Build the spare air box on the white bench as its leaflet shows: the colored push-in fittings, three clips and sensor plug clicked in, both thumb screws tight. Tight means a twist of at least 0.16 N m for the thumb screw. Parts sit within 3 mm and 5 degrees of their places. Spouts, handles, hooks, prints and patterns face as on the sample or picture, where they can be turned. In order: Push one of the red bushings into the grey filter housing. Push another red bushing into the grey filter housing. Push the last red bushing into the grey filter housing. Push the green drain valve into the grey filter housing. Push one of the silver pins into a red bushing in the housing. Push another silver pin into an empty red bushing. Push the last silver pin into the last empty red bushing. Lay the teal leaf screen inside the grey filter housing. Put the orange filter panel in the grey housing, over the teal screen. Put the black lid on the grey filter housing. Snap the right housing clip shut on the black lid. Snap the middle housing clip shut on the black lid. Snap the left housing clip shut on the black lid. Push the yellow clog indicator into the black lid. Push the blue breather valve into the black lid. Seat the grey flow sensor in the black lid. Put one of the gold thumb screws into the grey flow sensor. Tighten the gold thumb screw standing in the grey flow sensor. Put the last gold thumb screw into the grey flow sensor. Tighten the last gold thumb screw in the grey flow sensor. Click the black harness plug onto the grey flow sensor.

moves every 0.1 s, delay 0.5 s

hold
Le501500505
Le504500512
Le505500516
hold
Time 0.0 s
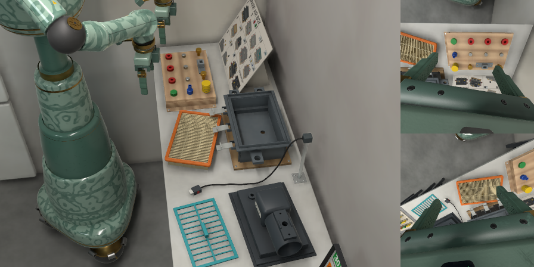C546 R450775565499600500509501600110e411692512 L461784646501600500509500600110e391727666

hold
R499499500
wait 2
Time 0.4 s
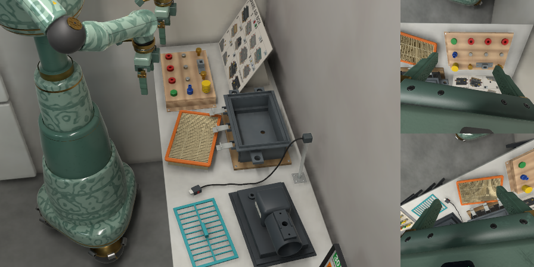C546 R450775565499600500509500600110e411692512 L461784645501600500509500600110e393727670

hold
B501498501
B504495502
B508490503
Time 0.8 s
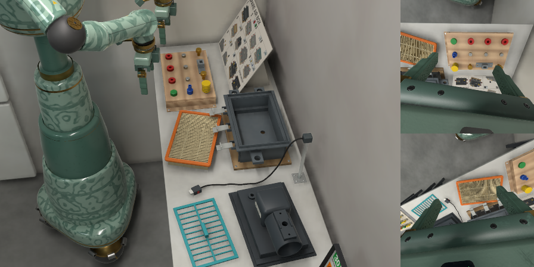C546 R450775565499600500509500600110e411692512 L461784645501600500509500600110e393727671

B512485505
B515479507
B519475509
L500499499 B522471510
B524468511
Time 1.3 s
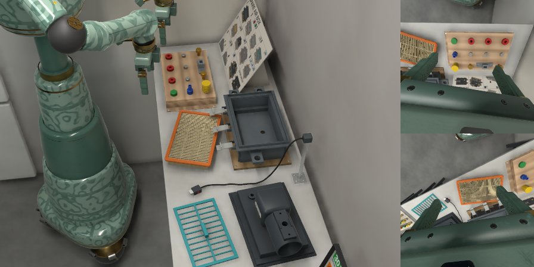C546 R451775564500600499509501600110e413692510 L462784644501600500509500600110e394727669

B526465512
B529463513
B531461514
B531460514
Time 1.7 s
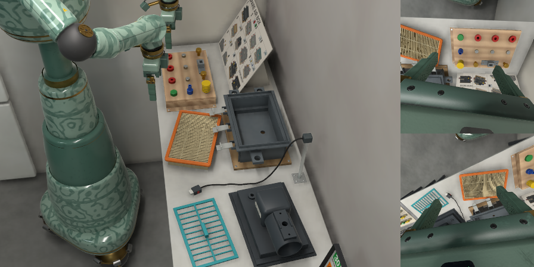C546 R459775555499600499506501600110e422692501 L469784636501600500506500600110e399727659

B531459514
B531459514
B530461514
B529462513
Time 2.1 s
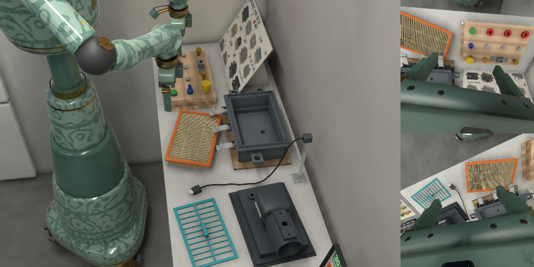C546 R472775543499600500503501600110e437692487 L478784624501600500503500600110e408727644

B528464512
B526467512
B523470511
B520473509
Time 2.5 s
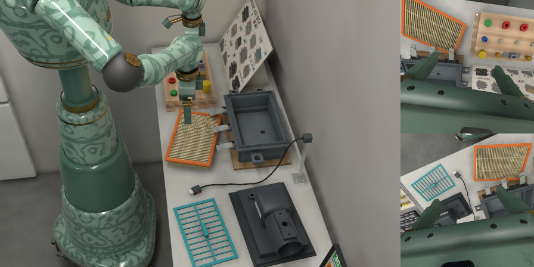C546 R487775529499600500499500600110e454692472 L489784610501600500499500600110e419727628

B517477508
B514482506
B510487505
B506492503
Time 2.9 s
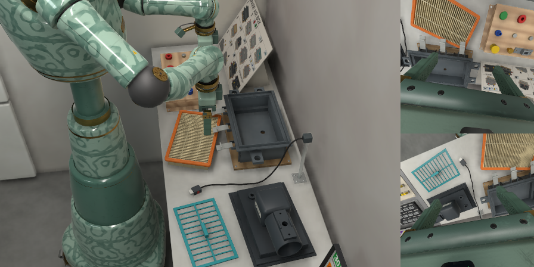C546 R500775518499600500495500600110e468692461 L500784600500600500495500600110e428727615

hold
hold
hold
hold
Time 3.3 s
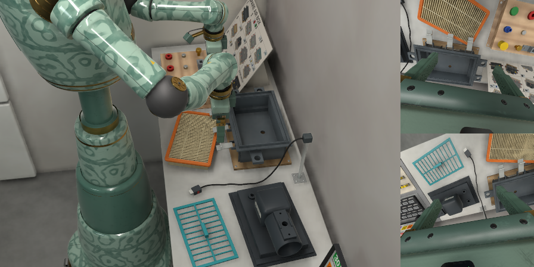C546 R507775512499600500493500600110e476692454 L505784593500600500493500600110e433727608

R499500501501501501500
R498499504503502501500
R496498507505503502500e499499498
R494497511507505503500e499498497
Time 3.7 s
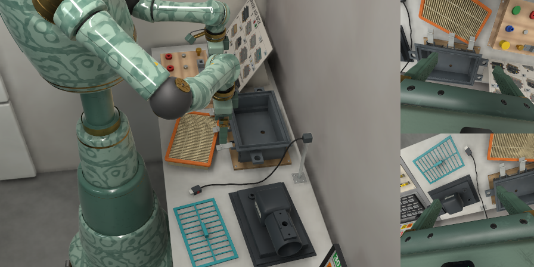C546 R507775512499600499493501600110e477692453 L505784593501600500493500600110e434727607

R493496514509506504500e499499496
R492495517512508505500e498499495
R493493519514510506500e497499494
R493489522515512507500e496498493
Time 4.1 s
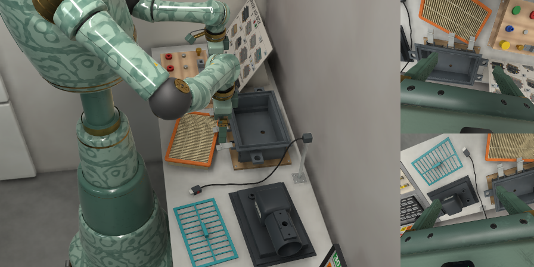C546 R506775514498600503495496600110e477692453 L506784593500600500493500600110e434727607

R492486525517514508500e496499493
R494481528519516509500e495498492
R497478528520518510500e495498491
R501473529522521511500e494498490
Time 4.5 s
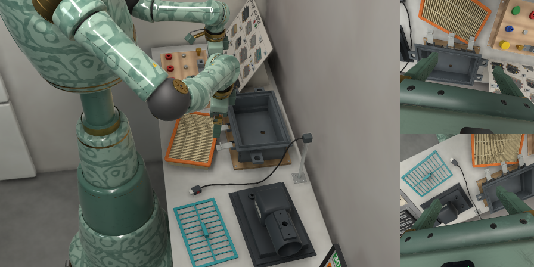C546 R504773521493598520508481598110e476692451 L505784593501600500493500600110e434727607

R506468528523523512500e494498490
R511462526524526514500e493497489
R517459522524529515500e493497489
R524456517525531517500e492497488
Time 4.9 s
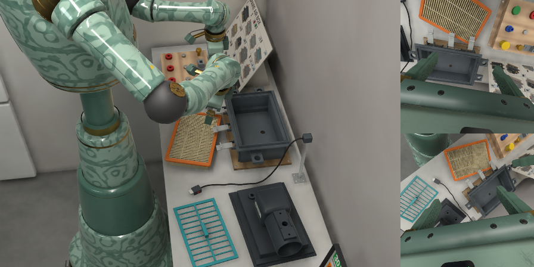C546 R501764534489586550537457582110e475691448 L505784593501600500493500600110e434727607

R531454511526533518500e492497489
R537456502525534519500e492496489
R542458493525536521500e491496488
R546461483525538523500e490497488
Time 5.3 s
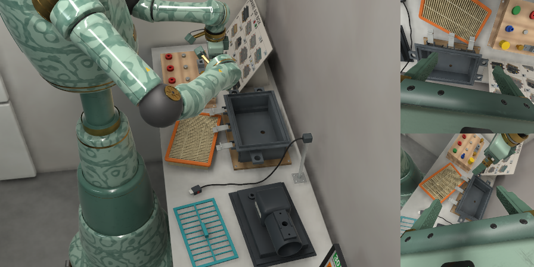C546 R507748544500562578572446543110e472690444 L505784593501600500493500600110e434727607

R549467472525540524500
R548474462524540524500e490496488
R545484453522541525500e490495488
R540493445521541526500e489495488
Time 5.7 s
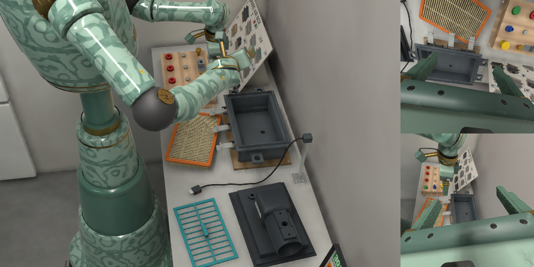C546 R521733545525538589592461491110e469688439 L505784593501600500493500600110e434727607

R532503439520541526500
R523511435518541526500
R513518433516541527500
R501523434514540528500
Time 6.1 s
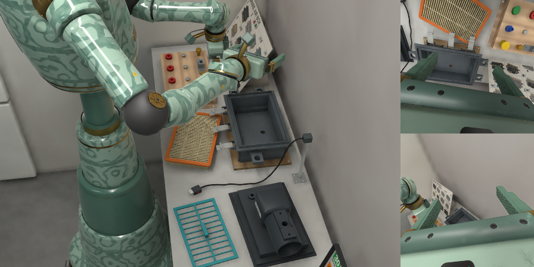C546 R541722529563525573575506434110e465685434 L505784593501600500493500600110e434727607

R490527437512539528500
R481526442510537527500
R478518454510534525500
R480507469510530522500
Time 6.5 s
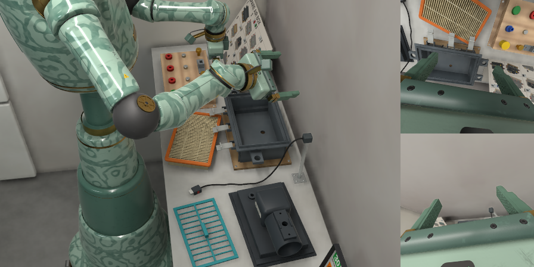C546 R551727500585543532508549413110e461683430 L505784593501600500493500600110e434727607

R483498483510525520500
R483494491510522519500
R481491495509520519500
R478489499508518518500
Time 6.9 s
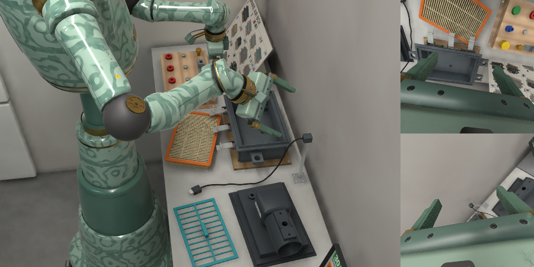C546 R543735478571570500448554434110e457680426 L505784593501600500493500600110e434727607

R477487501507515517500
R477487503506512517500e505495501
R477485505506510516500e505497502
R479484506505507515500e505496502
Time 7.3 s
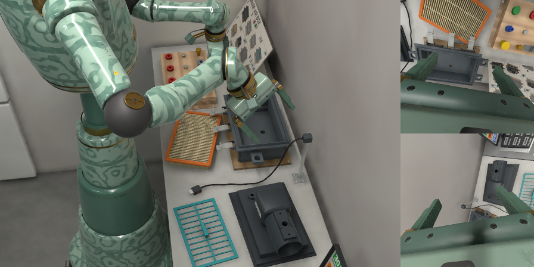C546 R537733474552585493421545459110e460677426 L505784593501600500493500600110e434727607

R480484506504505513500e504495501
R482485505503504511500e504495501
R483485505503503510500e504495501
R486485504502502509500e504496501
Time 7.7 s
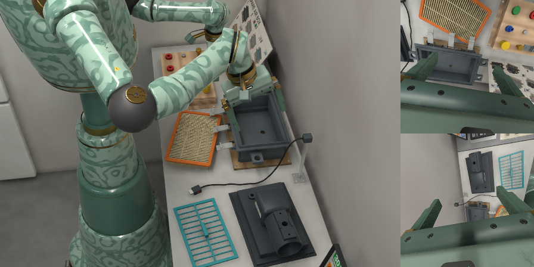C546 R526727476526596494405525480110e462674427 L505784593501600500493500600110e434727607

R488487504502501508500e504497502
R490489503501501506500e502499501
R491491502501501505500
R493493502501500504500
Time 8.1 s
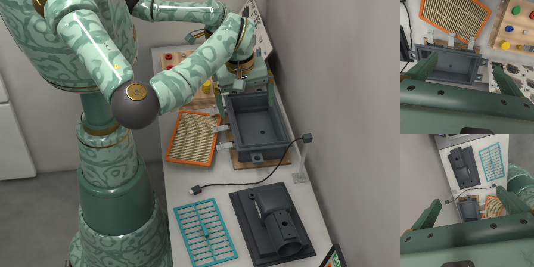C546 R519722477512599497402512486110e463672427 L505784593501600500493500600110e434727607

R495495501501500503500
R497497501
hold
hold
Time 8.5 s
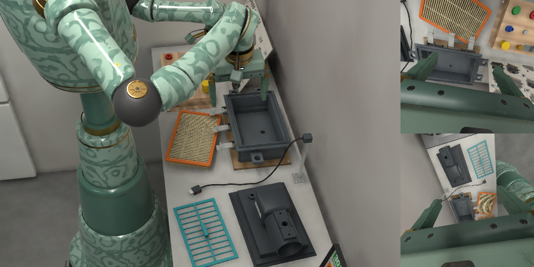C546 R515717479502600499401502488110e464671427 L505784593501600500493500600110e434727607

hold
L497498505500502500460
L495496511500504499460
L490492521499507499460
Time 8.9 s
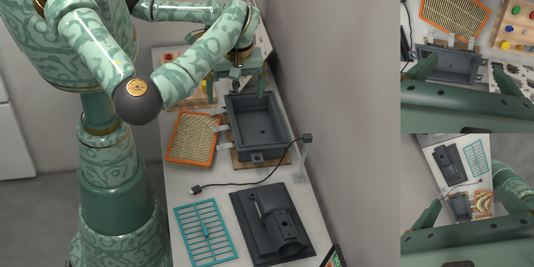C546 R514716479500600500401500488110e464670427 L505784593501600500493500600110e434727607

L485489530499511499500
L481485539499514499500
L478484545499516498460
L477483548499517498476
L477483548499518498500
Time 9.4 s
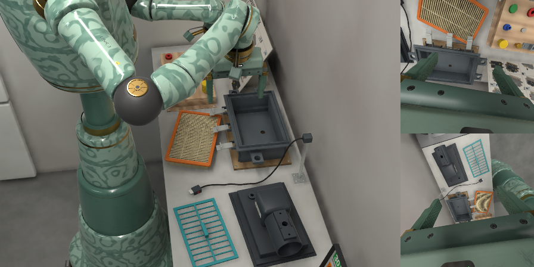C546 R514716479500600500401500488110e464670427 L504783598502600500499500600110e431728610

L477483547499517498500
L477482547499517499500
L477482547498517499500
L477483547498517498500
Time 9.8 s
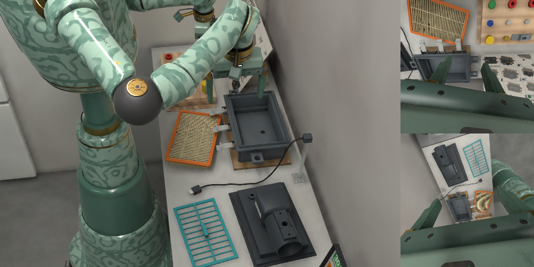C546 R514716479500600500401500488110e464670427 L495776615504600498521501598046e420728622

L477483547499517498500
L478483546499517498500e478482531
L477482547499517498500e479481527
L477483547499517498500e480481523
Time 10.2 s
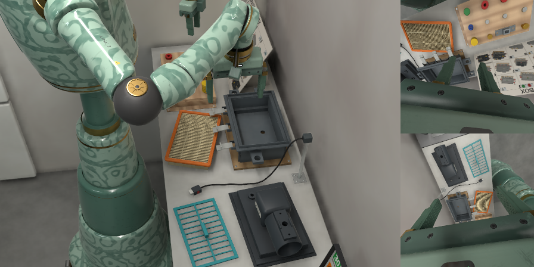C546 R514716479500600500401500488110e464670427 L485768638506600494548503588046e411725638

L477483546499517498500e483481521
L477483546499517499500e486482518
L477483546499517499500e488483517
L477483546499517498500e490484515
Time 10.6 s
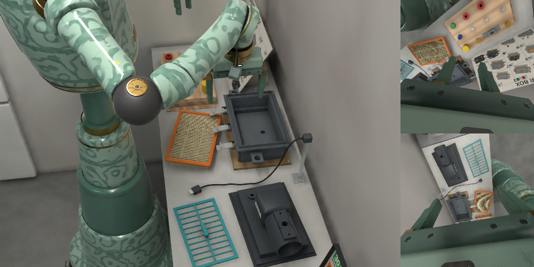C546 R514716479500600500401500488110e464670427 L477761655508599491566502575046e401717652

L479484541499516498500e493487513
L483486534499513499500e497489510
L487491525500509499500e499492508
L492494515500505500500e499495505
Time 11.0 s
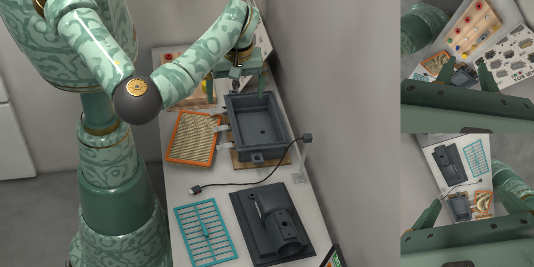C546 R514716479500600500401500488110e464670427 L466753677507599486584501554046e394709660

L496497506500503500500e500498502
Le500499501
L500500500
hold
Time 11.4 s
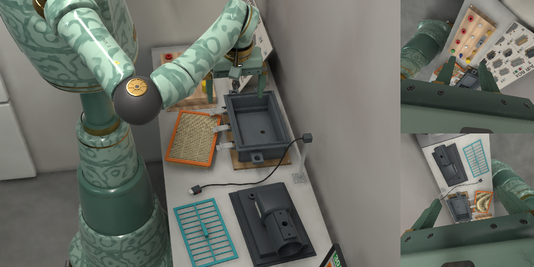C546 R514716479500600500401500488110e464670427 L460748689507598484592500540046e392704664

L500500500
R500501500 L500502500e498498502
R500505500e500504500 L500505500e496497505
R499509500e501507500 L499509500e494497508
R499512500e501510500 L500512500e494501508
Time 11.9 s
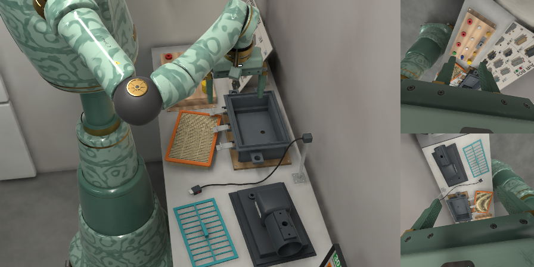C546 R514716479500600500401500488110e464670427 L459748691507598484593500537046e392704665

R500515500e501513499 L500515500e495505508
R500518500e501517499 L500519500e496509507
R500522499e500520500 L500522500e496512506
R500526499e500521500 L500525500e497514504
R500526500e500520500 L500525500e498515503
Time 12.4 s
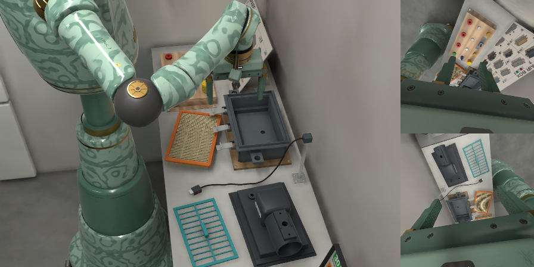C546 R514719479500600500401500488110e464673427 L459751691507598484593500537046e390703667

R500522500e501520500 L499523500e498515503
R500521500e500520500 L499521500e498515503
R499519500e501519500 L500519500e498515503
R499520500e501519499 L500519500e499515503
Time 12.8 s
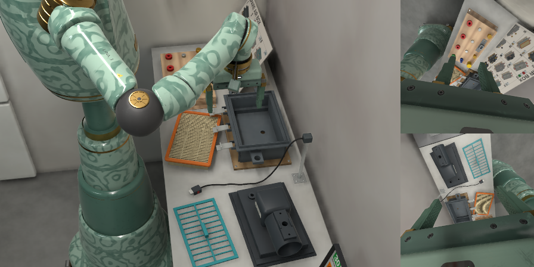C546 R514727479500600500401500488110e465681427 L459759691507598484593500537046e389708670

R500521499e501520500 L500521500e499516503
R500522499e501520500 L500522500e499517502
R500520500e501520500 L500521500e499517502
R500519500e501519500 L499519500e499516502
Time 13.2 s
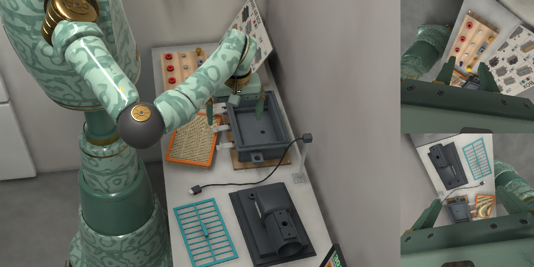C546 R514738479500600500401500488110e465689426 L459770691507598484593500537046e388714671

R500519500e501519500 L499519500e499516502
R500519500e501519500 L500519500e499516502
R499522500e501521500 L500521500e500517502
R500522500e501520500 L500521500e500517502
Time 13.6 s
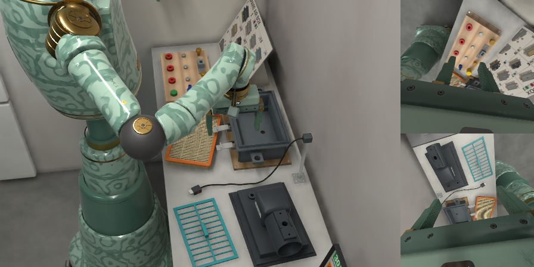C546 R514746479500600500401500488110e465698426 L459778691507598484593500537046e388721672

R500521500e502520500 L500521500e500517502
R500520500e502520500 L500520500e500517502
R499522500e501521500 L500521500e500518501
R500519500e501519500 L500519500e500517501
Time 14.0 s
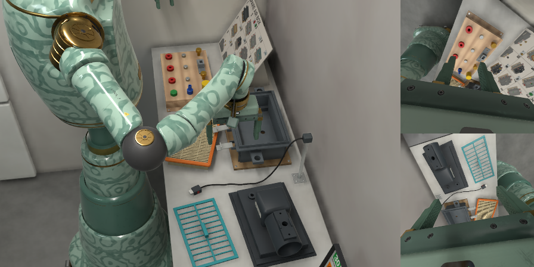C546 R514754479500600500401500488110e465706426 L459786691507598484593500537046e388728673

R500518500e502518500 L499519500e500517501
R500519500e502519499 L499519500e500517501
R499522500e501521499 L500521499e500518501
R500521499e502521499 L500520500e500518501
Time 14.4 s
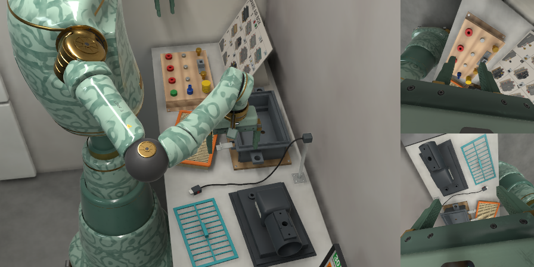C546 R514765479500600500401500488110e465715426 L459797691507598484593500537046e388735674

R500521499500500501500e502521499 L500521500e500518501
R500521500e502521499 L500522500e500518501
R500522500e502521499 L500522500e501518501
R500521500e501521499 L500521500e500518501
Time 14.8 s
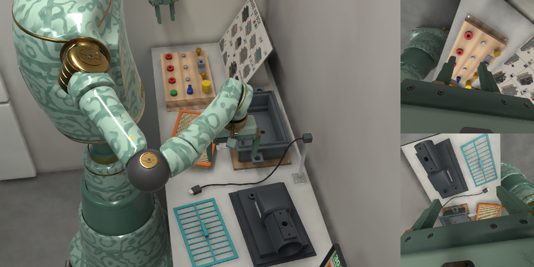C546 R514772479500600500401500488110e466723425 L459804691507598484593500537046e388743674

R500520500e501520499 L500519500e500518501
R499521500e501520499 L499520500e500518500
R499520500e501519499 L499520500e500517500
R500519500e501518499 L500519500e501516501
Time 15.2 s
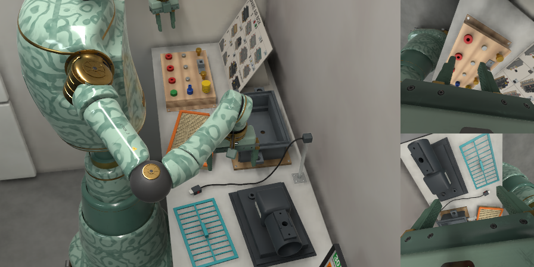C546 R514781479499600500401499488110e466731425 L459813691507598484593500537046e388750675

R500518500e502519499 L500519500e501516501
R500520500e502520498 L500520500e501517501
R500520500e502520498 L500520500e500518500
R500519500e502519498 L500518500e500517500
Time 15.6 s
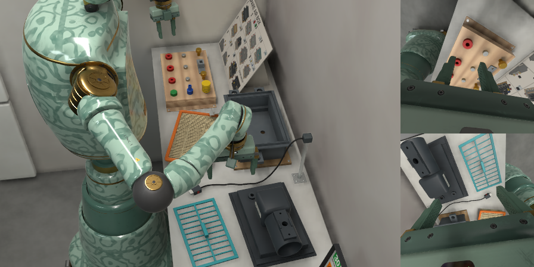C546 R514790479499600500401499488110e467740424 L459822691507598484593500537046e388758675

R500515500e502518498 L500515500e500515501
R499512500e502515498 L499512500e500511501
R499508500e501510498 L499509500e500507501
R500504500500500499500 L500504500
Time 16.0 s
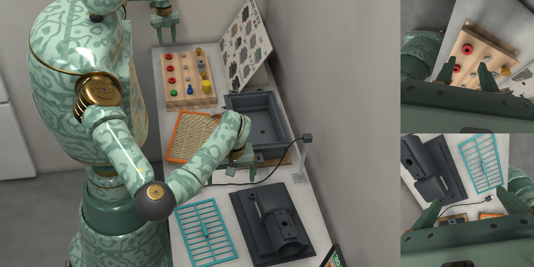C546 R514799479499600500401499488110e468748424 L459831691507598484593500537046e388765675

hold
hold
hold
L501505497501500500500
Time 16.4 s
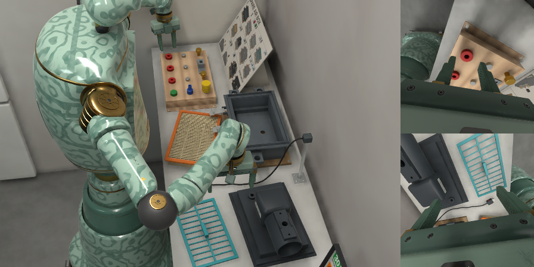C546 R514804479499600500401499488110e469754423 L459836691507598484593500537046e388770675

L501509495
L500514495
L500516497
L500515499
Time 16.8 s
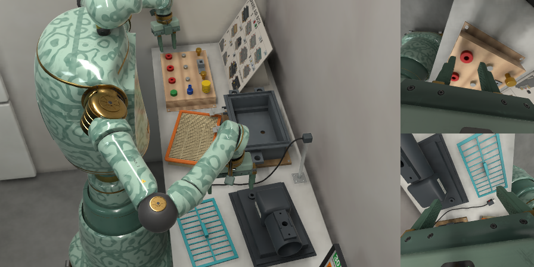C546 R514805479500600500401500488110e468754423 L459837691507598484593500537046e388770675

L500511500
L500506500
hold
hold
